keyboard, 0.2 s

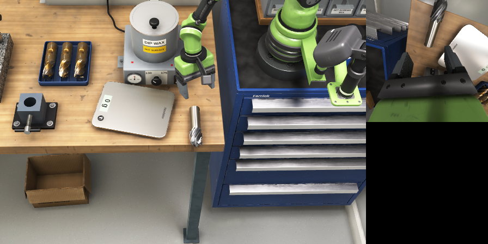R 75 1031 808, 13 96 -24, -88 0 -47, 71. Camera 1161, 3 83 56, 100 -4 0

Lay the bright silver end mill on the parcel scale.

> d2 f15 s10 k2 e8 l1
